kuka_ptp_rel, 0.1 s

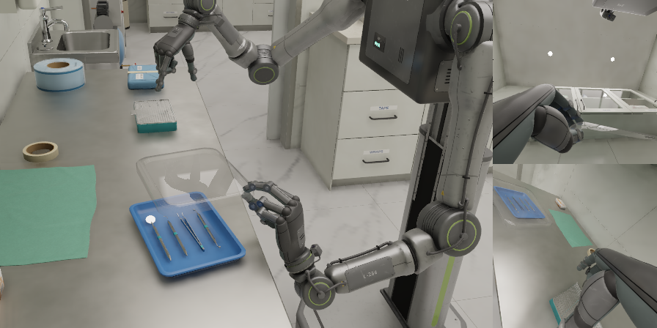R joints 36 27 107 46 -101 -7, 665 -269 154, 0 0 -100, 82 58 0, 84, tips 18 -13 147, 18 124 148, 7 52 89, -12 48 79, -26 46 71. L joints 4 16 74 -8 78 44, 560 285 93, 72 -63 31, 24 -20 -95, 5, tips 18 -42 147, 28 -64 149, 7 -65 149, -12 -51 67, -26 -50 61. Torso joints 809. Camera 791 1208 666, -20 -86 -47, -98 21 3

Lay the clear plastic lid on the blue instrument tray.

L: PTP_REL {A1 0.33, A2 1.70, A3 -1.33, A4 1.75, A5 0.31, A6 0.02}
L: GRIP(0.0)
